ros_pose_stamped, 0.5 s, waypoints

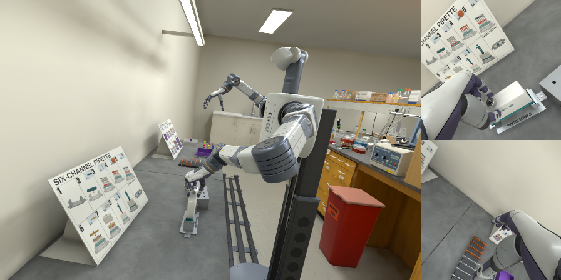R 376 -409 462, 0 0 -100, 100 0 0, 96, tips 15 -12 123, 21 106 124, 4 106 125, -13 107 122, -28 104 102. L 444 189 137, -1 -2 -100, -100 5 1, 15, tips 15 -26 124, 15 -65 125, 7 -45 63, -10 -43 56, -22 -42 51. Base. Camera 434 1026 565, -4 -98 -22, -99 2 12
right_pose: {position: {x: 0.3759, y: -0.4089, z: 0.4620}, orientation: {x: 0.707, y: 0.707, z: 0.000, w: 0.000}}
right_gripper: {position: 0.0960}
right_thumb: {thumb_x: 0.0149, thumb_y: -0.0120, thumb_z: 0.1231}
right_index: {index_x: 0.0211, index_y: 0.1056, index_z: 0.1242}
right_middle: {middle_x: 0.0039, middle_y: 0.1063, middle_z: 0.1253}
right_ring: {ring_x: -0.0126, ring_y: 0.1067, ring_z: 0.1216}
right_little: {little_x: -0.0282, little_y: 0.1044, little_z: 0.1022}
left_pose: {position: {x: 0.4443, y: 0.1886, z: 0.1369}, orientation: {x: 0.689, y: -0.724, z: 0.001, w: 0.011}}
left_gripper: {position: 0.0145}
left_thumb: {thumb_x: 0.0149, thumb_y: -0.0255, thumb_z: 0.1242}
left_index: {index_x: 0.0149, index_y: -0.0653, index_z: 0.1253}
left_middle: {middle_x: 0.0068, middle_y: -0.0448, middle_z: 0.0627}
left_ring: {ring_x: -0.0105, ring_y: -0.0425, ring_z: 0.0559}
left_little: {little_x: -0.0221, little_y: -0.0418, little_z: 0.0507}
base: {forward: 0.0000, left: 0.0000, turn_left: 0.000}

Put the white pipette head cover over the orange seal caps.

left_pose: {position: {x: 0.4445, y: 0.1886, z: 0.1348}, orientation: {x: 0.689, y: -0.724, z: 0.001, w: 0.011}}
left_gripper: {position: 0.0205}
left_thumb: {thumb_x: 0.0147, thumb_y: -0.0207, thumb_z: 0.1241}
left_index: {index_x: 0.0148, index_y: -0.0701, index_z: 0.1254}
left_middle: {middle_x: 0.0068, middle_y: -0.0450, middle_z: 0.0634}
left_ring: {ring_x: -0.0102, ring_y: -0.0423, ring_z: 0.0562}
left_little: {little_x: -0.0217, little_y: -0.0418, little_z: 0.0505}
base: {forward: 0.0001, left: 0.0000, turn_left: 0.000}
